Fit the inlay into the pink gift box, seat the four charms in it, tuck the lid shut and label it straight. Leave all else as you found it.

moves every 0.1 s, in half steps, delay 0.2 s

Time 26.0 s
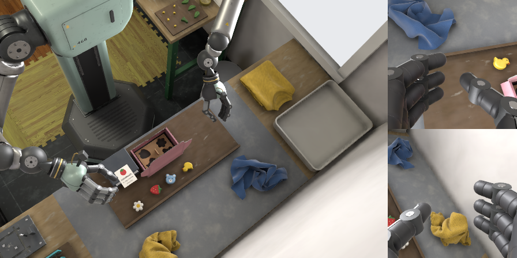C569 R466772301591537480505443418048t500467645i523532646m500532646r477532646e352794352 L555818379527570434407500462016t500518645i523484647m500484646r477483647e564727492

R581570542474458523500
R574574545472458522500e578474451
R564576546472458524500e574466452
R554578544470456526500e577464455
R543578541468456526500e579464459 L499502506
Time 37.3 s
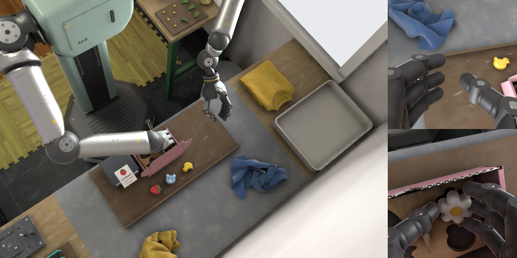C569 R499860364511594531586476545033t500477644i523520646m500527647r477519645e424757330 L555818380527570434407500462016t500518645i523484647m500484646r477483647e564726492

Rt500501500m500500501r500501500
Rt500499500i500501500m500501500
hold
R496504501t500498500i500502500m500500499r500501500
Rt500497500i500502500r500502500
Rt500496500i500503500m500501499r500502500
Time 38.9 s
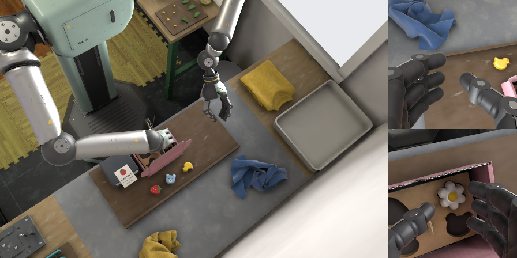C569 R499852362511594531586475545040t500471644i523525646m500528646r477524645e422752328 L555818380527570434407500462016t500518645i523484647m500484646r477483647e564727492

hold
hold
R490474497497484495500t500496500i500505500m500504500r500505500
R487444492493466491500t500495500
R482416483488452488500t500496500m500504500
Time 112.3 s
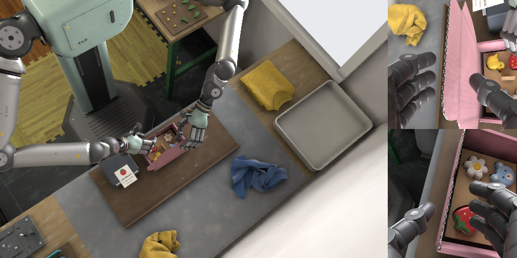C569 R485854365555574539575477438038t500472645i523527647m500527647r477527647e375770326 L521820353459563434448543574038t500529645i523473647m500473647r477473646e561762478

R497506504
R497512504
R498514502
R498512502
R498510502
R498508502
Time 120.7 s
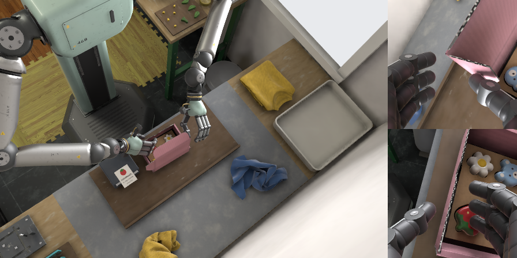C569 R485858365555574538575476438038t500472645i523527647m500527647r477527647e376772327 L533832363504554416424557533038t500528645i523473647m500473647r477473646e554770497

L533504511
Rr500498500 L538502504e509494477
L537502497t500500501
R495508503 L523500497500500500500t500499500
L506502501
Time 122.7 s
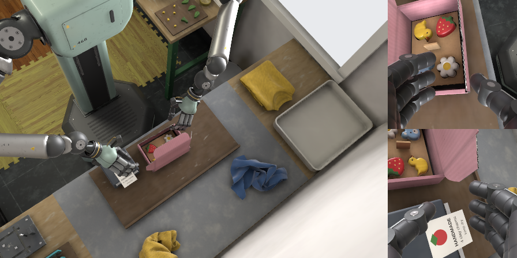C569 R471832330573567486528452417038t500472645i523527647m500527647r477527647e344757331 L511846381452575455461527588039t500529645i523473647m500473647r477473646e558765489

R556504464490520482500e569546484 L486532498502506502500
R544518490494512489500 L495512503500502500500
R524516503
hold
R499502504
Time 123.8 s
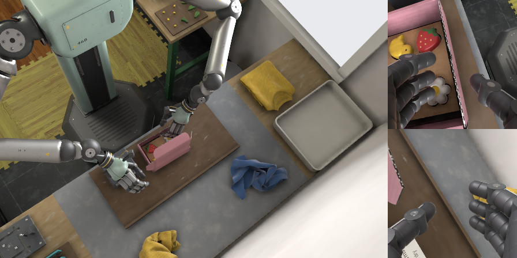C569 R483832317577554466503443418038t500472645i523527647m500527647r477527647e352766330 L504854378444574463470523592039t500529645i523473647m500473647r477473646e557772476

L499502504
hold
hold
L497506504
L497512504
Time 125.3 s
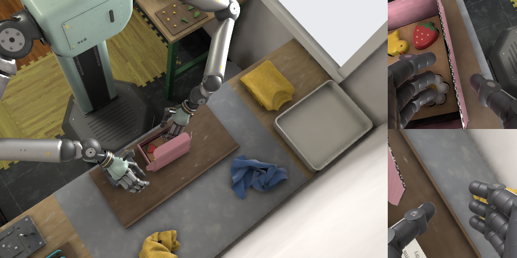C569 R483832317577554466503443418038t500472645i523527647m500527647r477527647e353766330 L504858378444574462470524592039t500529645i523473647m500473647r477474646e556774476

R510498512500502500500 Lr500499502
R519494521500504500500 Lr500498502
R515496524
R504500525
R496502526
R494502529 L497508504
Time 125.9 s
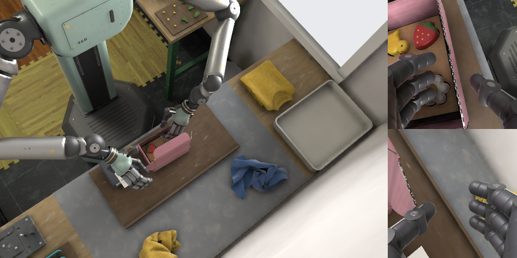C569 R486831320576554464502444417038t500472645i523527647m500527647r477527647e355768330 L505858378445574462470524592039t500529645i523473647m500473647r477474646e556774476

R497502532498500498500t500499500 Lr500497502
R503502535
R509502538t500498500
R511502538 L497510506
R513502532
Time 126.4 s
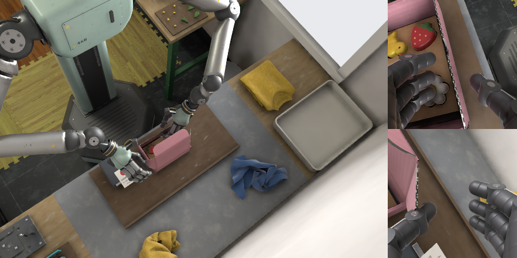C569 R486831327576553464501443418037t500473645i523527647m500527647r477527647e355771331 L505858378445574462470524592039t500529645i523473647m500473647r477472647e556773476

R516502529t500498501
R517504523e540508492
R514504516 Lr500501500
R501502504 L497510504
R487502494t500497500
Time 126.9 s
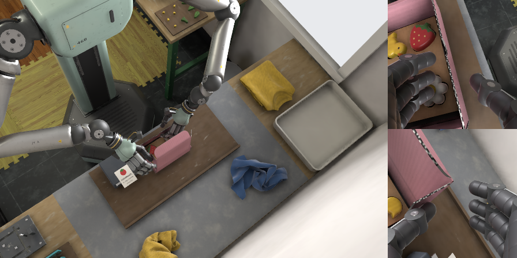C569 R489831333576554464501443418037t500472645i523527647m500527647r477527647e360775332 L505858378445574462470524592039t500529645i523473647m500473647r477471647e556773476

R480502483 Lr500501500
R477504474
R483502467t500499500
R489502466t500501500 Lr500502500
R493502479
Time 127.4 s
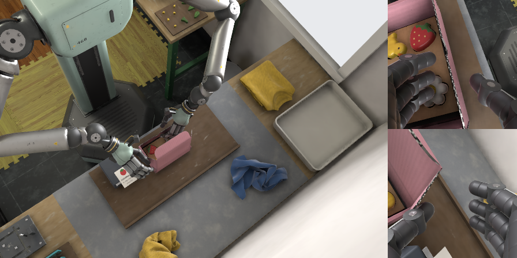C569 R486831329576554464501443418040t500470645i523527647m500527647r477527647e357772332 L505858378445574462470524592039t500529645i523473647m500473647r477472647e556773476

hold
Rt500501500 L497510506r500502500
Lr500503500
L499506506
L501488506502498500500
L507466509500492498500
L530452515495476491500r500501500
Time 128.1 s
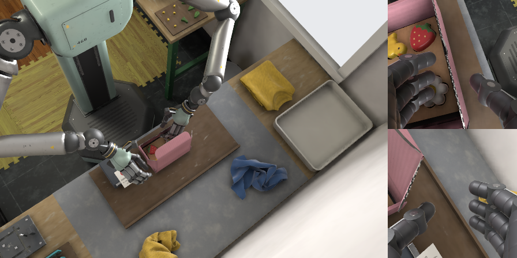C569 R485830325577553464501443418038t500471645i523527647m500527647r477527647e355770331 L505858378445574462470524592039t500529645i523473647m500473647r477472646e556773476

L553452526488458484500r500499500
L566452530482450483500
L577452529478448485500
L586454519477454491500
L590456503479462493500
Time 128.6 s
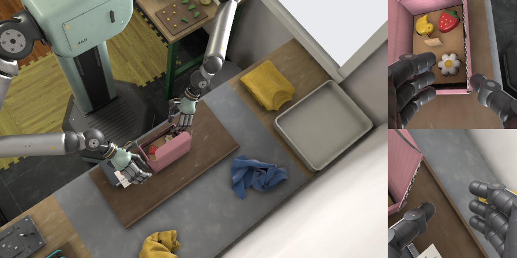C569 R486830325577553464501443418038t500471645i523527647m500527647r477527647e355770331 L516846382465575444449534579039t500529645i523473647m500473647r477474647e557765494

L592460481482472495500
L583462460484478498500
L552468435482476497500e508534449
L518476420480474497500e504556432
L502496432482480497500e498564433
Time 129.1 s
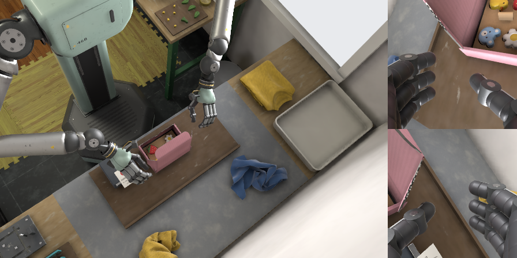C569 R486831325577553464501443418038t500471645i523527647m500527647r477527647e355770331 L541834379491565425429549551039t500529645i523473647m500473647r477473647e556757507

L494514457488486498500e494558445
L495516481494492499500
hold
L497504504498500500500
hold
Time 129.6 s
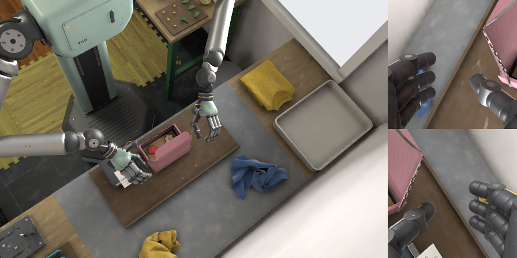C569 R486831325577553464501443418038t500471645i523527647m500527647r477527647e355770331 L544832363505555417423555532039t500529645i523473647m500473647r477473647e556767498

hold
hold
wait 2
L496500501
hold
hold
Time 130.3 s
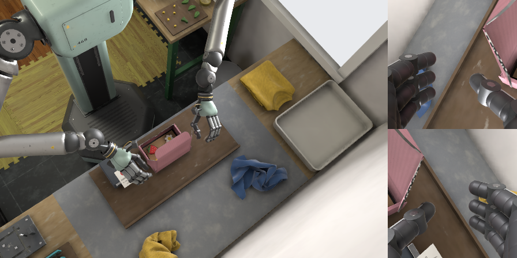C569 R486831325577553464501443418038t500471645i523527647m500527647r477527647e355770331 L544833364505555416423555532039t500529645i523473647m500473647r477473647e555767498

hold
R505502509496496497500 L489500508495500495500
R512502516494492497500 L478496513491500491500
R511504522494492497500 L474498512493502493500
R508504525496492499500 L473498506497504495500
R510504526497484504500e531492484 L474502500503514494500
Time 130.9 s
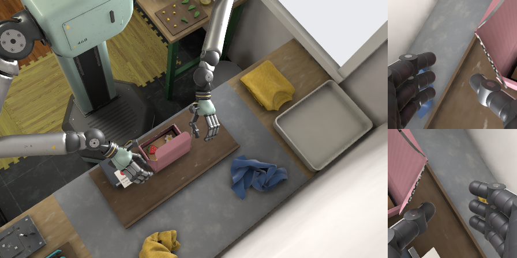C569 R487831325578552465502442419038t500471645i523527647m500527647r477527647e356771331 L542832364506553415424558531039t500529645i523473647m500473647r477473647e555768500

R515502522497472510500 L473502494509526493500
R518502517496458516500 L479502489515542492500
R518502513497446522500 L482502487520554489500
R517502511497440524500 L484502487520560487500
R517502511497438524500 L484502487520562489500e521488398
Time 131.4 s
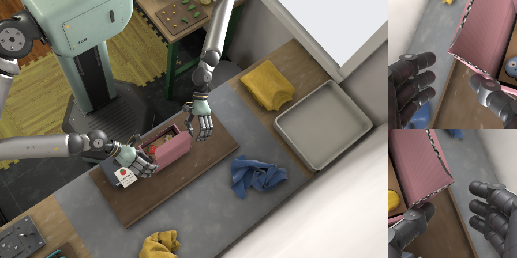C569 R491831332581556481524439424037t500472645i523527647m500527647r477527647e359767328 L535832363493556418436561547038t500528645i523473647m500473647r477473647e556766497

R516504513497438524500 L484502487520560489500t500501501
R517502511497442520500e601466472 L486500488520556491500
R509500509498464512500 L489500494513536494500
Rt500499500
Rt500499500
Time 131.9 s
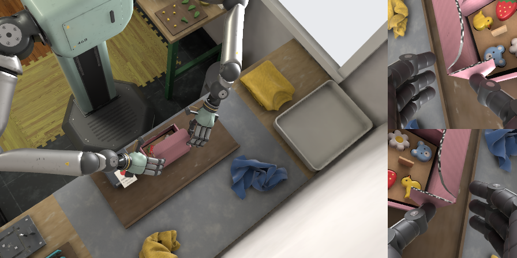C569 R496832335566572521572447454037t500472645i523527647m500527647r477527647e373756321 L531833360460572443480554582038t500529645i523473647m500473647r477473647e561761478

hold
hold
hold
hold
Rt500501500
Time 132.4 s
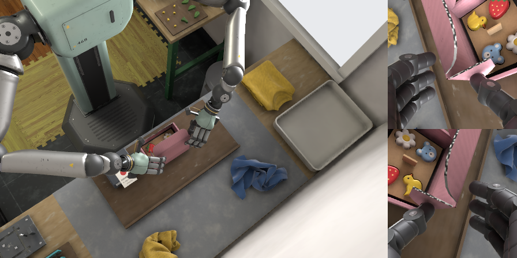C569 R496832335564573524575449459039t500470645i523527647m500527647r477527647e375755320 L530832360458573447485552584039t500529645i523473647m500473647r477473647e562760475

R499502504 Lt500499500
R494502511492500499500 L490504511492500497500
R487502522482502495500 L483506522483500489500
R481500532475504492500t500501500 L477510531476500484500t500499499
R481500536471504492500 L475510533472500482500
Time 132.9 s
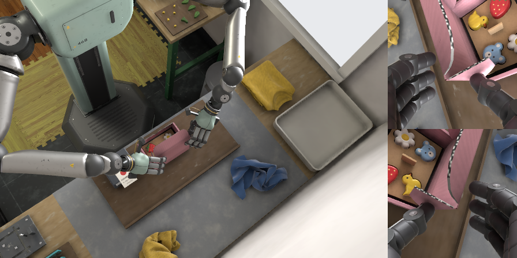C569 R496832335564573523575448459039t500470645i523527647m500527647r477527647e375755320 L530832360458573447485553584039t500529645i523473647m500473647r477473647e561760477

R481504536467504491500 L477514531471500480500
R479508533463504489500t500502500 L480520529467500477500
R481512534462504486500 L480524527465500477500
R481514536462506486500e502538514 L480524525467500479500
R481518534462506486500 L482524524469500479500t500500501i500502500
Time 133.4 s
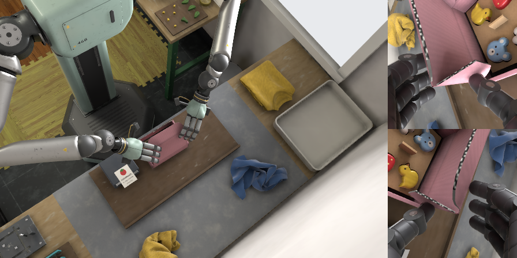C569 R491832343570571500569432475039t500471645i523527647m500527647r477527647e368758322 L524835368470563428498575567038t500528644i523472647m500473647r477473647e559763493

R483520534462506486500 L485526522469500477500i500503500
R483524534464508485500e506584539 L485528520469500479500
R483524534466508483500e506602555 L485530518469500479500i500504499
R483526530466508485500t500502500e511600562 L487528516471500480500t500501500
R484526526466510485500 L488528514470500482500
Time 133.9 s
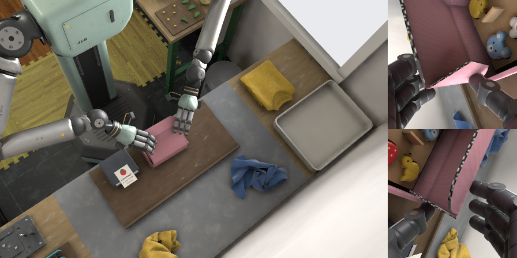C569 R487836351577558474560420497038t500471645i523527647m500527647r477527647e365774330 L521840373481545413515589543038t500528645i523471647m500473647r477473647e553768502

R487522522472510486500 L490524511476498484500i500503499
R492512513483506491500 L491516505487498490500
R497504508
hold
Rt500501499
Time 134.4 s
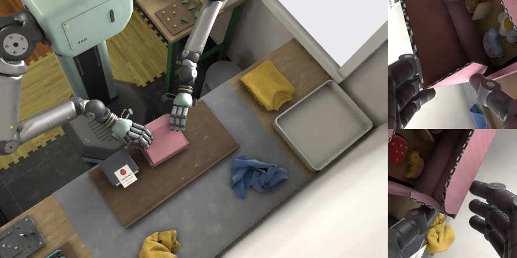C569 R483840356580542457551415513038t500472645i523527647m500527647r477527647e367794345 L519845376487528405528593524038t500529645i523473646m500473647r477473647e548778503

hold
R499500508 L495502503500502500500
R496502512 L495502505i500502500
R493502517500502500500 L495502507500504500500
R493500519500504500500 L493502509
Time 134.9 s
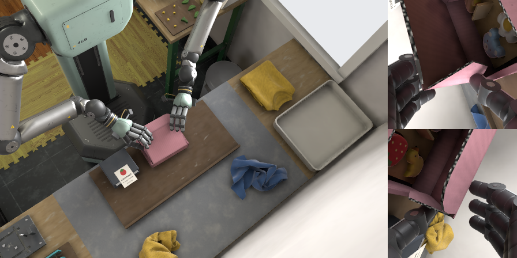C569 R483841356580541455551415514037t500472645i523527647m500527647r477527647e367795345 L519845376487528405528593523039t500529645i523473646m500473647r477473647e548778503

R495500519 L493502509498504500500t500499500i500502500
R495500519498502498500t500500501 L493502509
R495500518 L493502507500502500500
R498502512500502500500 L493502503500502500500
Rt500501500 L496502501i500501500
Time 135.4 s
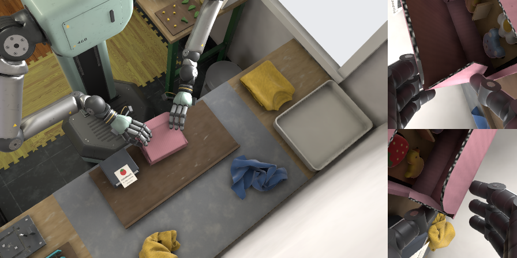C569 R482841359579541453551415513038t500471645i523527647m500527647r477527647e368798349 L518845378485527405529593522039t500529645i523474647m500473647r477473647e548777504

hold
R499500506
R499500504500498498500t500501499 L498502500
R505500497500496498500 L499502496500498500500i500500501
R508500489500494500500 L501500492500494500500t500499500i500500501
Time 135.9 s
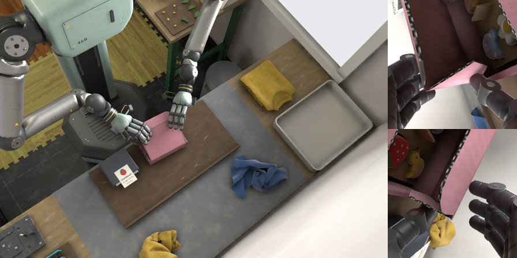C569 R482841360578541453552415512038t500471645i523527647m500527647r477527647e369799350 L518846378484527405529593522039t500529645i523474647m500473647r477473647e548777504

R508500485500492500500e506464458 L501502490500492500500i500500499e502514472
R508500485500492498500e506462458 L499502490500494500500i500500499
R508500485500492498500 L500502488500494498500
R508500485500494500500 L501500490498494498500
R508500487500494500500 L501500492498494500500i500501500
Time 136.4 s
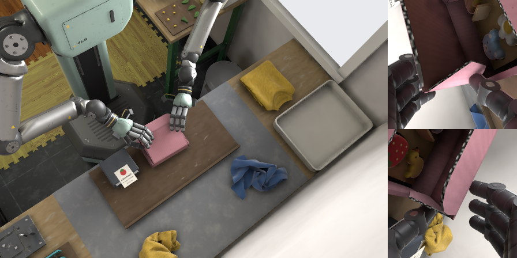C569 R484841355581541457551415515038t500472644i523527647m500527647r477527647e368794345 L519846375489528405528593524038t500528645i523473647m500473647r477473647e548778502

R505500491500494498500t500500501 L501502494500494500500
hold
L496502499
hold
hold
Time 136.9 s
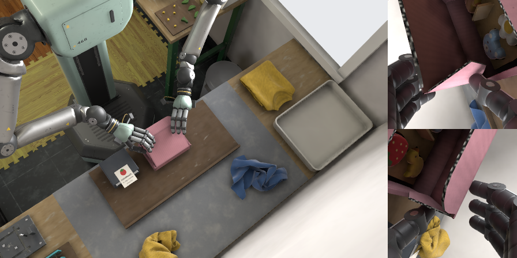C569 R486841352582541460550415517038t500471645i523527647m500527647r477527647e366790341 L520846373493528404527593525038t500528645i523473647m500473647r477473647e547780501

R497502504 L499502504
R498502502 L503502507
L505502507
R495500505 L505500507
R490500511500502500500
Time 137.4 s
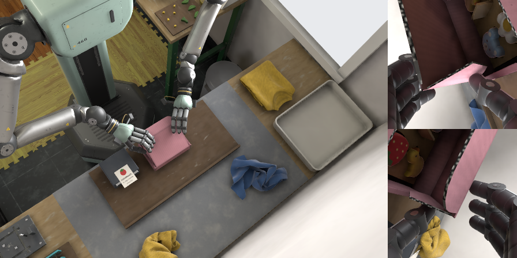C569 R486841351582541460550415517038t500471645i523527647m500527647r477527647e366790341 L521846374493528404527593525038t500528645i523473647m500473647r477473647e548779501

R487500518500504500500
R486500524500506500500
R488502525500506500500 L497500504500502500500i500502499
R493502517 L503490507500510500500
L508476511502518500500t500500499
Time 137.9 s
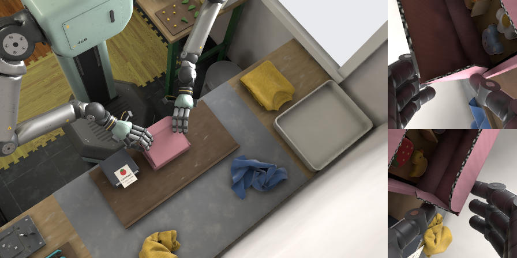C569 R483841354581541458551415515038t500471645i523527647m500527647r477527647e366792343 L522845374493528404527593525038t500528645i523473647m500473647r477473647e548779502

L506466525508528503500i500500501
R497500506 L496462540514536504500t500501500i500499501
R497500506 L481466550518544505500
Rt500500499 L468478554519548507500
Ri500499500 L456494550519550507500
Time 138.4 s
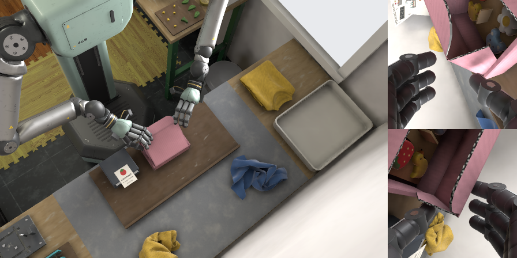C569 R483841355580541457551415514038t500471645i523527647m500527647r477527647e366794344 L522838381470534411531592525038t500529644i523473647m500473647r477473647e553766506

L448508541519550507500
L440516524517546509500
L433516504515542508500
L432510484509532505500
L440506469506520503500
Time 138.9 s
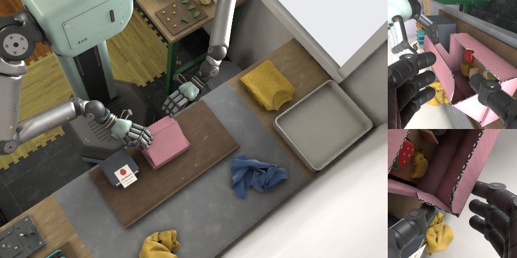C569 R483841355580541457551415514038t500472644i523527647m500527647r477527647e366794344 L510837391437542435535590525039t500529645i523473647m500473647r477473647e557759504

L448506468504510501500
L457504474502504500500e501526436
L476504486
L492502497
hold
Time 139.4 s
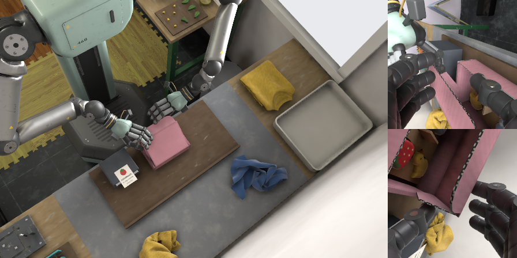C569 R483841355580541457551415514038t500472644i523527647m500527647r477527647e366794344 L494839384425543450536590524039t500529645i523473647m500473647r477473647e558766490

hold
Ri500498500
hold
R497500506
hold
Ri500499499
R497500506
hold
L498504502500502500500
L496512501
L496520501500502498500
L497524504500504498500
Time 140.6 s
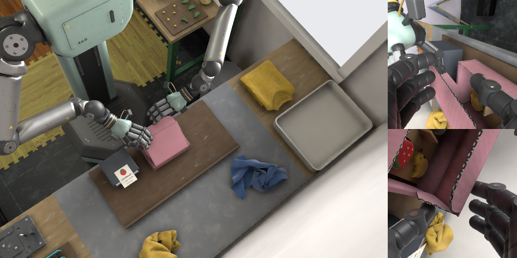C569 R483841355580541457551415514038t500472644i523527646m500527647r477527647e366794344 L494839384425543450536590524039t500529645i523473647m500473647r477473647e558766488

L498522502
L500520500
R497498506502500500500 L500518500
R498488498512504502500 L498520500
R501478492524508503500i500500501 L498518500
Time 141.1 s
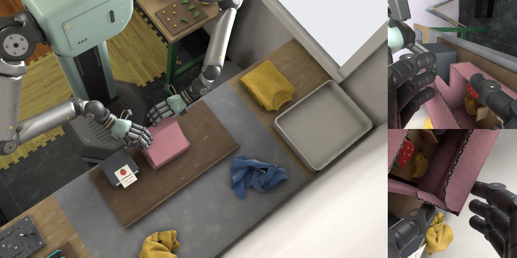C569 R483841355580541457551415514038t500472644i523527646m500527647r477527647e366794344 L494844384424544452537590523039t500529645i523473647m500473647r477473647e557769486

R501478490532510505500
R499484490535508507500 L498506502r500502500
R498488488537508509500e492420442
R496494485535508509500e498422445
R498496484533508509500e502438460 Lr500502500
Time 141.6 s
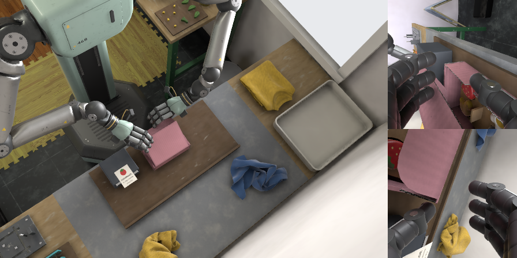C569 R483837352575554462555417491038t500472644i523527647m500527647r477527647e363786338 L494848383424544452537590523039t500529645i523473647m500473647r477472647e557770485

R500496486533508507500e510456471
R502496486535508507500 Lr500502500
R507500483545508511500
R509502477557510514500
R515506478562514517500
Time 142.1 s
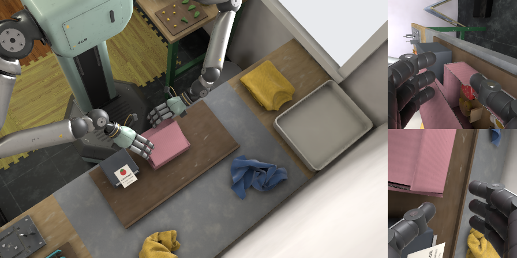C569 R484835347568569476559429462038t500471644i523527647m500527647r477527647e362772330 L494848383424544452537590523039t500529645i523473647m500473647r477473647e557770485

R521508483564514517500
R526512488564514516500e573492484
R529518492562514515500
R533522493562514515500 Lr500502499
R535526495562514515500
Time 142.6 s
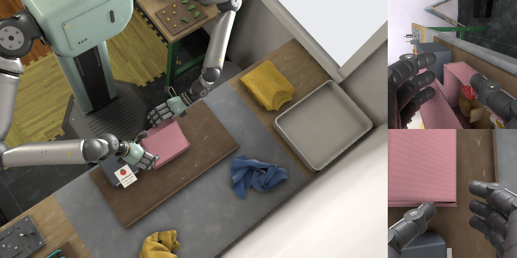C569 R488836342557582507559465427038t500471644i523527647m500527647r477527647e373767325 L494848383424544452537590523039t500529645i523473647m500473647r477473647e557770485

R540530502560514517500
R543534508558512519500
R546534517552510520500
R545534525544506519500e664488536 Lr500502500
R540530532534504513500e661480544
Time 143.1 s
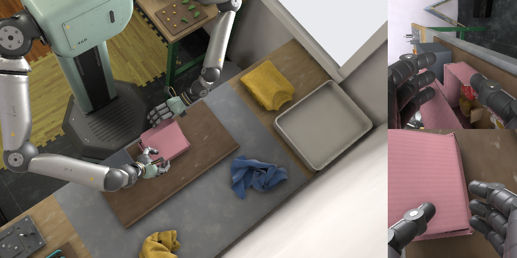C569 R500844341547572551548527416038t500471644i523527647m500527647r477527647e393772327 L494848383424544452537590523039t500529645i523473647m500473647r477473646e557770485

R532526533527504510500e648480552
R513518538510502501500e585500539
R494506529489502492500e510520516
R480504525489502492500e499516510
R487500522495498495500e527500512
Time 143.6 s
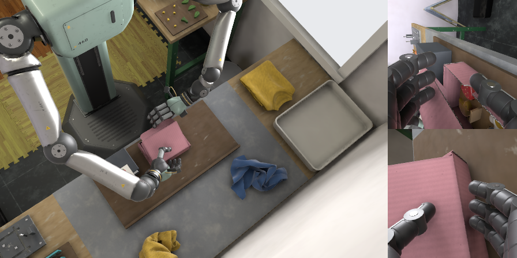C569 R512851346543561567540554426038t500471644i523527647m500527647r477527647e417773334 L495848383424544452537590523039t500529645i523473647m500473647r477473647e557770485

R493500519t500499501e547488511
Rt500499501e551486511
Lr500501500
Lr500501500
R492498513502500500500 L498504502r500501500
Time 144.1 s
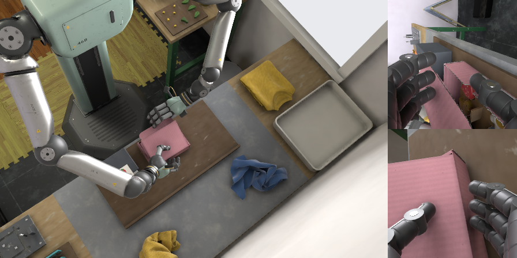C569 R510851348546563563541548422038t500472645i523527647m500527647r477527647e410777333 L494848383424544452537590523039t500529645i523473647m500473647r477474646e557770485

R492498513504500501500 L500512500499500496500
R494498513506500501500 L502518498495500493500
R494496515508498503500 L503518496493496491500
R493496517 L503518496496492487500
R493496521506498501500 L501518496499486482500
